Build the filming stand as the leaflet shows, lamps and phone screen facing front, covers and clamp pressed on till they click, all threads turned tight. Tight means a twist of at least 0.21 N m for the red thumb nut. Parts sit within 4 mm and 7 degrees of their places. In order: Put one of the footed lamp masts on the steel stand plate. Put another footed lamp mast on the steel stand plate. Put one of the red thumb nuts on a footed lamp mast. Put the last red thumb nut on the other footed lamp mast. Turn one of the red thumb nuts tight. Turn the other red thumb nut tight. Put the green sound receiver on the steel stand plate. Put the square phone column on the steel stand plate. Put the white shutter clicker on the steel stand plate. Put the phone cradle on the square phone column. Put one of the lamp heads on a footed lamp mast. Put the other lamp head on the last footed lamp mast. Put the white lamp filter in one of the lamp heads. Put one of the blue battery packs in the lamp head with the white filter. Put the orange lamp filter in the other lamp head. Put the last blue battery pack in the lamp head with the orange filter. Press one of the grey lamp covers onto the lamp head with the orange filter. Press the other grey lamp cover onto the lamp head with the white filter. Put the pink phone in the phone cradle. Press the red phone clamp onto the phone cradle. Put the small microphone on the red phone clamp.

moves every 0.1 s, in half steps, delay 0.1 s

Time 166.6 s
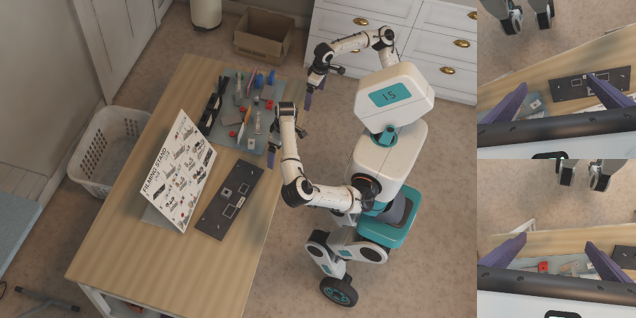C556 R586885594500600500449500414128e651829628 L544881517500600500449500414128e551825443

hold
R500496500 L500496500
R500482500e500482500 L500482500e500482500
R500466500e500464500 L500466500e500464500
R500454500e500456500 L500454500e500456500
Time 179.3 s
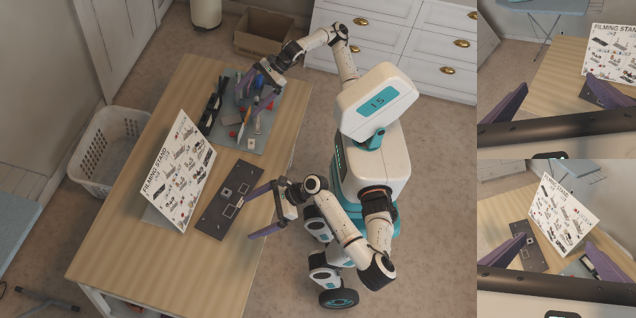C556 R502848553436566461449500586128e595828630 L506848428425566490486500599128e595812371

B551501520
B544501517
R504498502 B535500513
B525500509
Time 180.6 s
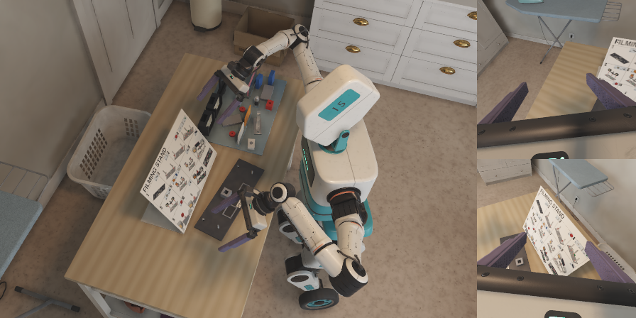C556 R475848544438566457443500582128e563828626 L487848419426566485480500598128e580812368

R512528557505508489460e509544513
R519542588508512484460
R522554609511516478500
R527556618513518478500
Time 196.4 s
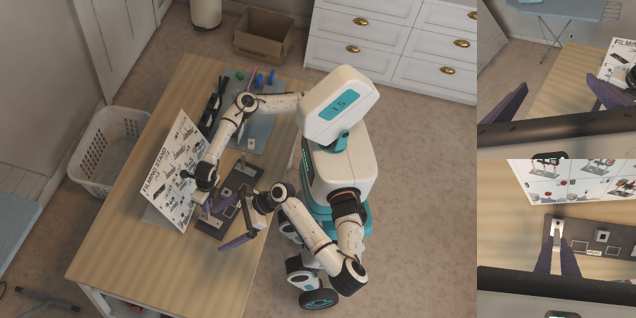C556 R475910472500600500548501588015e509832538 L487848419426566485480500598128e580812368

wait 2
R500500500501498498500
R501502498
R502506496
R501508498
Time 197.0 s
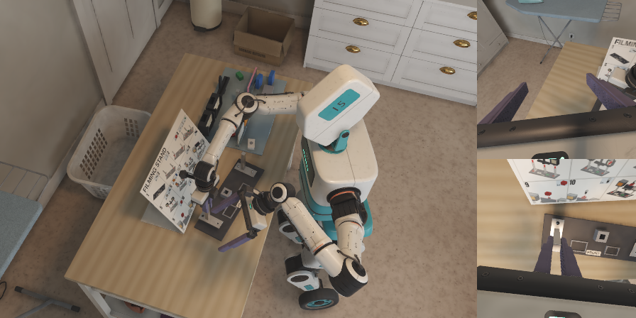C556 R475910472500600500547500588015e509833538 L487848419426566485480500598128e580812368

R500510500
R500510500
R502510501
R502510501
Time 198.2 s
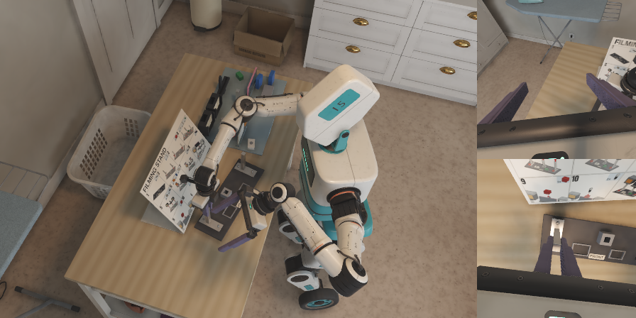C556 R475918472500600500547500588015e509837537 L487848419426566485480500598128e580812368

hold
hold
R500500500
R499498502498500499513
R499496502
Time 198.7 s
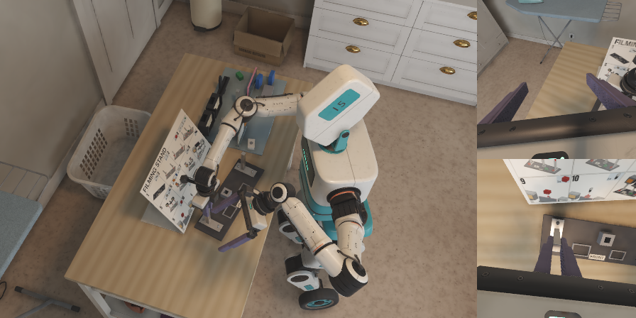C556 R475918472500600499547500588015e509837538 L487848419426566485480500598128e580812368

hold
hold
R500496500
R500480500
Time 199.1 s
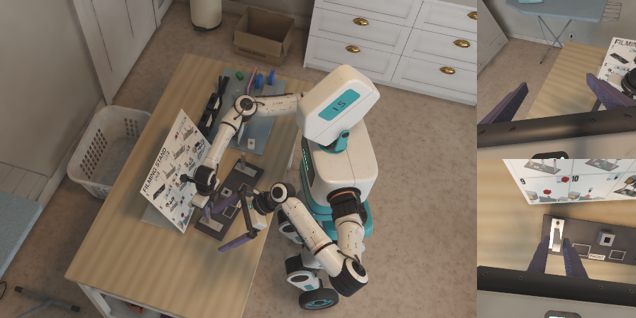C556 R475917472501600499547501588028e509836538 L487848419426566485480500598128e580812368

R500462500
R500450500
R501450507500498500500
R509462540500484500500e500464545
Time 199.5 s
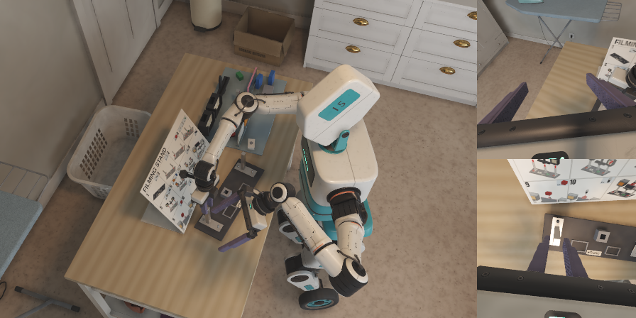C556 R475907473500600499547501588028e509831539 L487848419426566485480500598128e580812368

R516478577500468500511e497464583
R522488605500456500500e496478612
R525494617500450500500
R527496622500446500500
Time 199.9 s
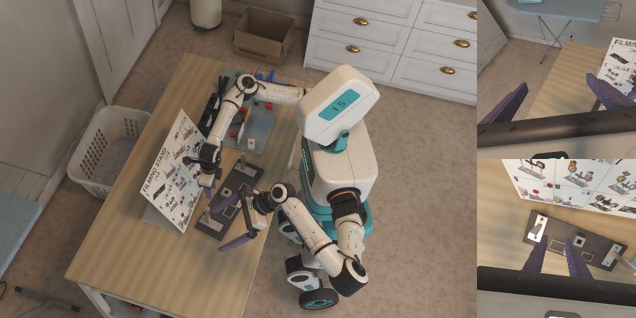C556 R480904493499600499518501598039e510826562 L487848419426566485480500598128e580812368

R529498623503446499500
R527498622503446499500
R527498622501446498500
R526498624501446498500
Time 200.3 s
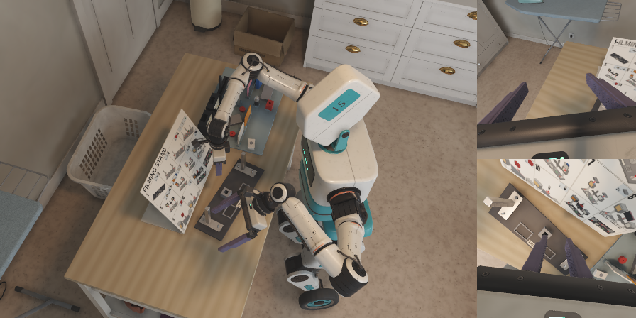C556 R486903520499600498477501597039e518827589 L487848419426566485480500598128e580812368

R526498624503446499500e561512603
R526498624503448499500e569514596
R527498622503448499500
R526498624503446499500
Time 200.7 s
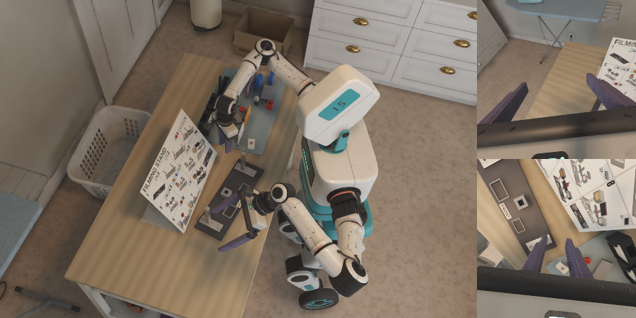C556 R492902547499600499441501580039e533831611 L487848419426566485480500598128e580812368

R526498624503446499500
R526498624503446499500
R526498624503446499500
R526498624503446499500
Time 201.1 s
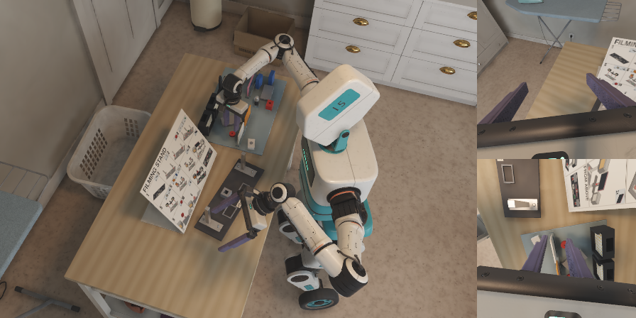C556 R499902574499600499413500550039e554840626 L487848419426566485480500598128e580812368

R526498624501448498500
R525498626503448499500
R527498627503446499500
R526506624503446499500
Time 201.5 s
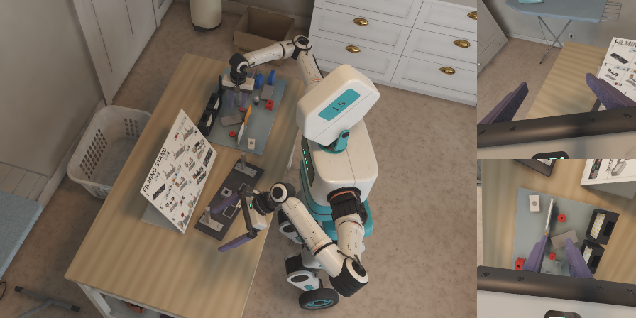C556 R505901600499600498401500511039e573848631 L487848419426566485480500598128e580812368

R524520619503450499500e558534504
R521554597503460499500e548534501
R515588570503470499500
R507608539503482499500
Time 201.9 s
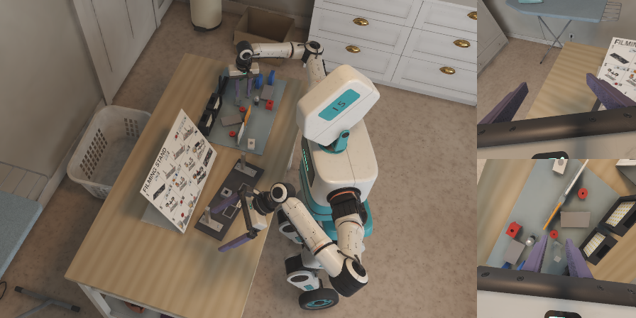C556 R510912621500600499402500480039e584855632 L487848419426566485480500598128e580812368

R504610515
R502590505502500501500
R501562503
R499532502
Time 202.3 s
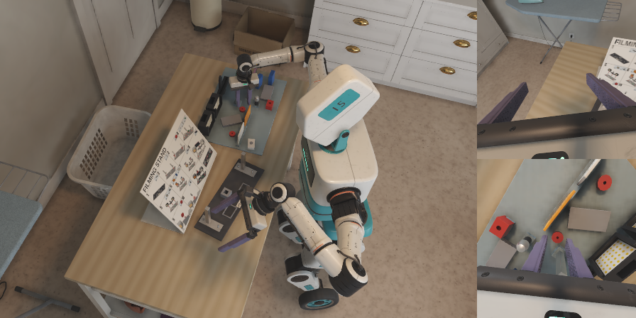C556 R511932623500600499403500477039e584854632 L487848419426566485480500598128e580812368

hold
hold
hold
R496516500
R493530501
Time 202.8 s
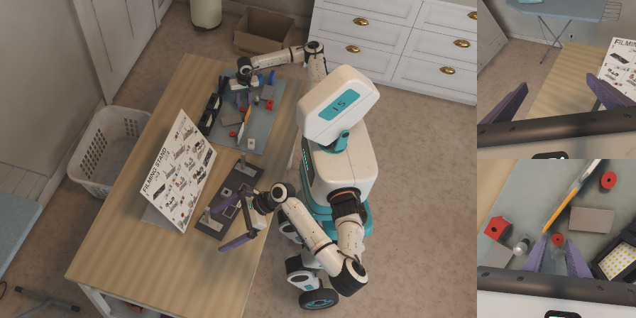C556 R510933623500600499403500478039e584854632 L487848419426566485480500598128e580812368

R497534501
R500530500502500501461
R500518500
hold
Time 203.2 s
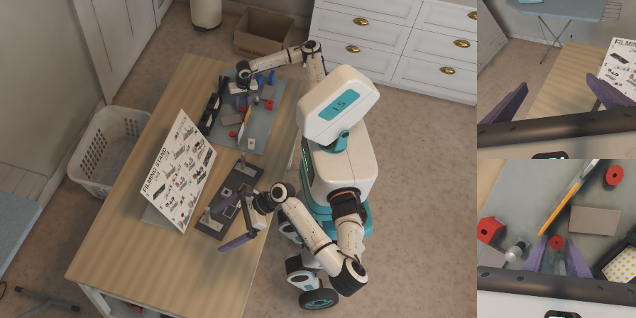C556 R510940623500600500403500478039e582853632 L487848419426566485480500598128e580812368

hold
hold
hold
R500496500
